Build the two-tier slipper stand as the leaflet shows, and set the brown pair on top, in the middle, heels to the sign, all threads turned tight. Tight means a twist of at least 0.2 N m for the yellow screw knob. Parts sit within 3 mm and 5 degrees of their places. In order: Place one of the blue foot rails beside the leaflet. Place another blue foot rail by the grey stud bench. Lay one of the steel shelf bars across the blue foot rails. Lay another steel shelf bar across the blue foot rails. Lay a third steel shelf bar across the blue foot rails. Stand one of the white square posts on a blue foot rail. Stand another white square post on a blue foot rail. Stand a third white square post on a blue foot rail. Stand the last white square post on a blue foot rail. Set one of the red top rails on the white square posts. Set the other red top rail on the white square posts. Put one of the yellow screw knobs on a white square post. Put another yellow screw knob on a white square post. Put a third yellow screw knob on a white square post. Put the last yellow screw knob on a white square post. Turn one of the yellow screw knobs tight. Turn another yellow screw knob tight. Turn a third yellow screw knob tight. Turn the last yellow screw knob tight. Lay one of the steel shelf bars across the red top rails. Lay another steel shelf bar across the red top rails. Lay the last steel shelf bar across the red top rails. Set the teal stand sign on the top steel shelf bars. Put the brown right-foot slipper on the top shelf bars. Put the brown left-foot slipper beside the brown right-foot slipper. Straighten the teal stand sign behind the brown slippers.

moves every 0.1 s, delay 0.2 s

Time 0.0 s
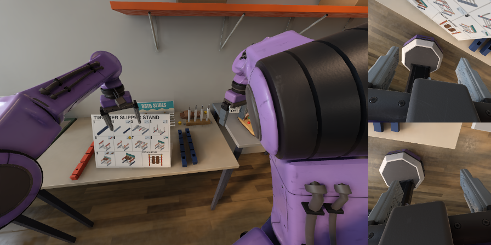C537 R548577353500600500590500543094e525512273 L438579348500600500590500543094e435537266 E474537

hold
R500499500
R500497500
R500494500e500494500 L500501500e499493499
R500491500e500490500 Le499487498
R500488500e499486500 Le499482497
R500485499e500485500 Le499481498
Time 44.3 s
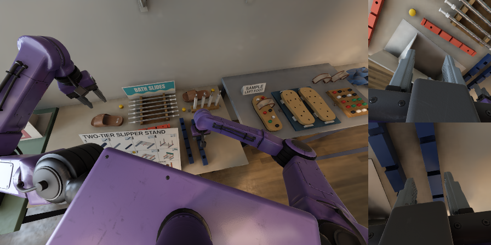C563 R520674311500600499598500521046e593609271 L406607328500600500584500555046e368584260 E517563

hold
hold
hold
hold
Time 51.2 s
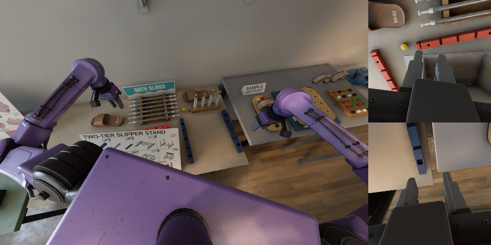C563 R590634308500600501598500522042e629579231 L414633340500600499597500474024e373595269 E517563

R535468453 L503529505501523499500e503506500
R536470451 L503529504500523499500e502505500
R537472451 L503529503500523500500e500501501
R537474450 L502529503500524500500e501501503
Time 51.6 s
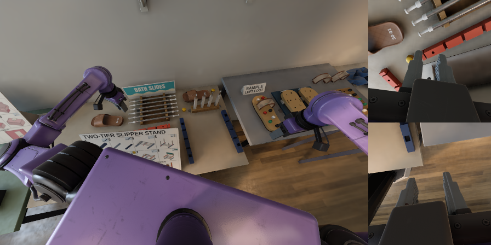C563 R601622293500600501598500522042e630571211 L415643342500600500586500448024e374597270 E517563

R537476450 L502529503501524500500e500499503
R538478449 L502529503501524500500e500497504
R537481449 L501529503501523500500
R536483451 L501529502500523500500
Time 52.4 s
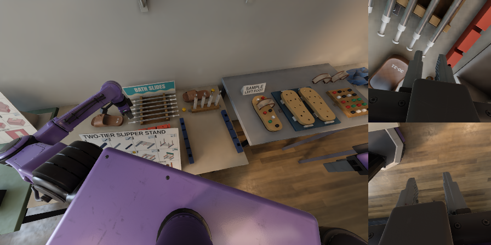C563 R625608261500600501598500522042e616563178 L417664344500600499545500411024e375599272 E517563

Re499497499 L501524501500519500500e506514498
L500515500
L500505500500505500500
hold
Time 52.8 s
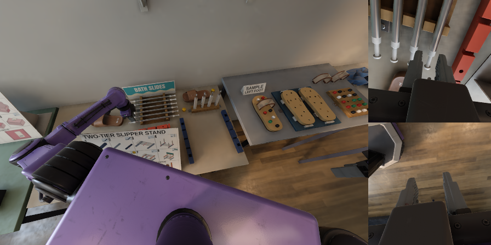C563 R626607260500600500598500522042e615562177 L417673344500600499521500402024e378604272 E517563

hold
hold
hold
hold
R499499501
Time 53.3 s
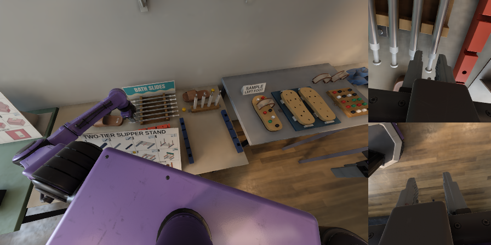C563 R626607260500600500598500522042e615562177 L417674344500600500518500402024e377604272 E517563

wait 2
R499499501 Le497493502
Le491477509
Le487462516
Le488457520
Le492459521
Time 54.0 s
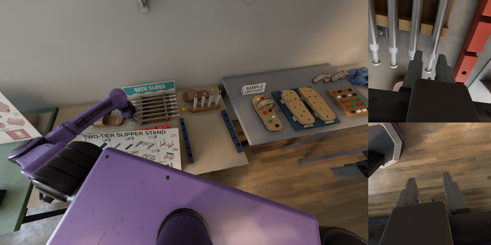C563 R626607260500600500598500522042e616562177 L417674344500600500518500402024e376598274 E517563

L501499500e495463519
Le497466517
hold
L499500500
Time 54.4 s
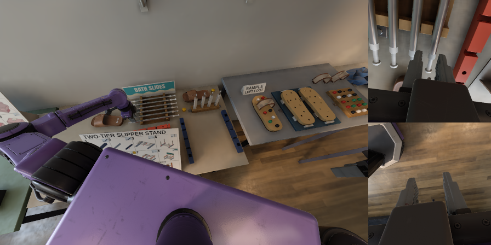C563 R626607260500600500598500522042e615562177 L417674344499600500518500402024e373585281 E517563

L499500500
hold
hold
hold
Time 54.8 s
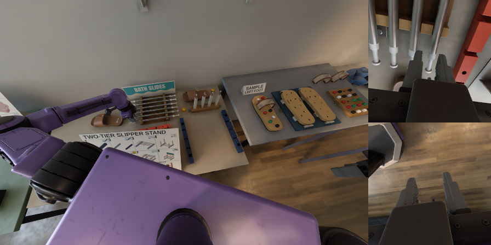C563 R626607260500600500598500522042e616562177 L417674344500600499519500402024e373583283 E517563

L504497492
L510494483
Re500500499 L518489472501500500500e502447515
L526485465e512431527
L535481461e519429531
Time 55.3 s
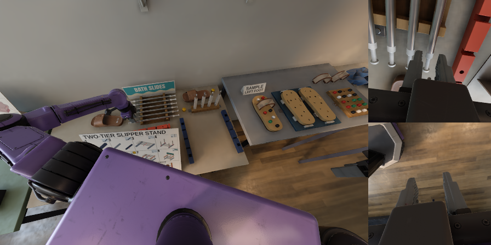C563 R626607260500600500598500522042e616562177 L419673341500600500519500402024e373575284 E517563

L542479464499501499500e519450525
L546478481e517478522
L546480502e521490528
L540487526e530491538
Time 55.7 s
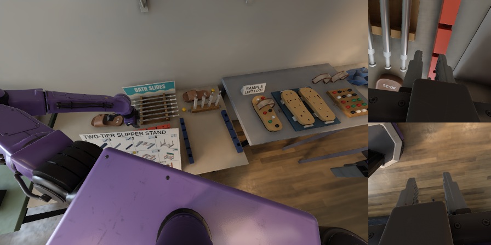C563 R626607260500600500598500522042e615562177 L432665328499600501518501402024e378556293 E517563

L534497542e538490544
L527510549e540497543
L521521547e539506539
L513529534e531513530
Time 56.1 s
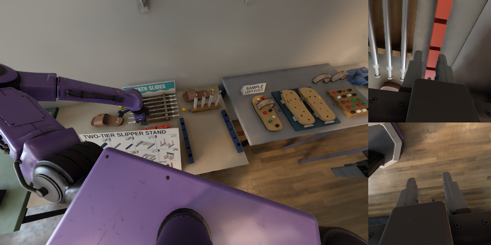C563 R626607260500600500598500522042e616562177 L443663337499600500518500402024e391553307 E517563

L506531520e522515521
L502523509e511512511
Le505506505
hold
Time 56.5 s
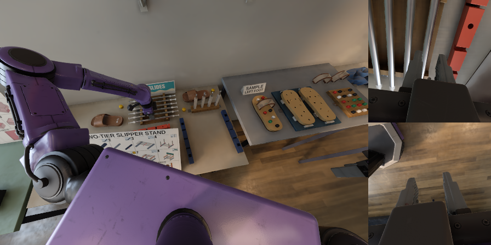C563 R626607260500600500598500522042e615562177 L448672347500600499518499402024e400557316 E517563

hold
hold
L499510500
L499519501
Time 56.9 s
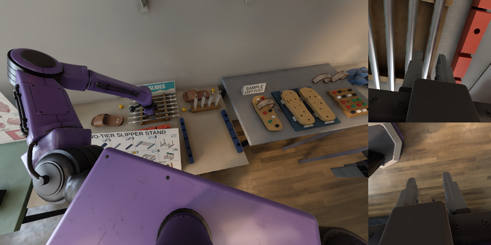C563 R626607260500600500598500522042e615562177 L448674348500600500518500402024e400558316 E517563

L499524501
L500522501
L500514500
hold
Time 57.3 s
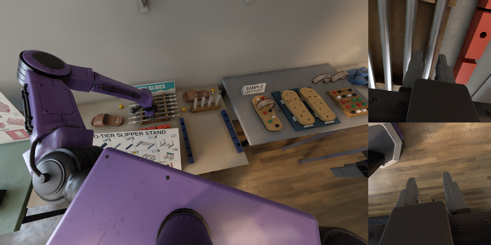C563 R626607260500600500598500522042e616562177 L448681348500600500518500402024e403561319 E517563

hold
hold
L499500500500500500476
hold
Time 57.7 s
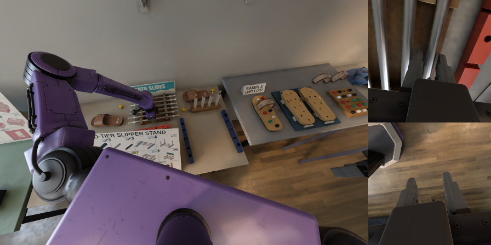C563 R626607260500600500598500522042e616562177 L448682348500600500518500402024e404562320 E517563

hold
L500500500
L501494500
L502483500e492492494
L512473498
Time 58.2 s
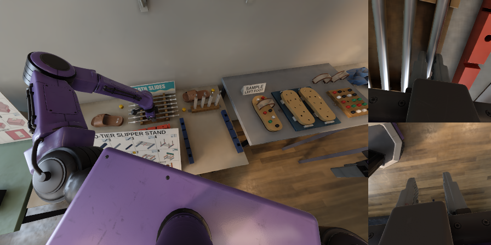C563 R626607260500600500598500522042e616562177 L448682348500600500518500402013e404562319 E517563

L530468494
L548470490
L560474488e536484515
L565479487500499500500e542488516
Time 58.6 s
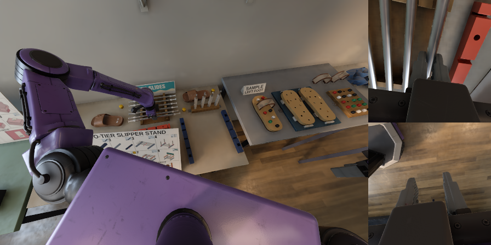C563 R626607260500600500598500522042e616562177 L454674347500600500518500402013e406556319 E517563

L567483486e545490515
L568485486e550492514
L568486485e551493511
L569486486e553495508
